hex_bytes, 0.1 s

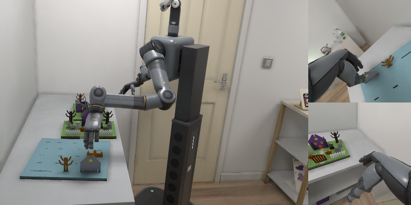R -139 686 2140, -19 85 -50, -86 10 50, 96, tips 17 -13 122, 29 106 123, 6 107 125, -18 107 121. L -225 618 1210, 0 100 -3, -6 3 100, 21, tips 17 -28 124, 25 -66 125, 6 -65 125, -13 -40 67. Base. Camera 764, 3 32 95, 100 -9 0

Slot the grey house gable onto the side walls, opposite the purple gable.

8008008008008008000008008008008008008008008008008008008007EC7E48607FB7E87EAC66800800800800800800800800800800800800800800800
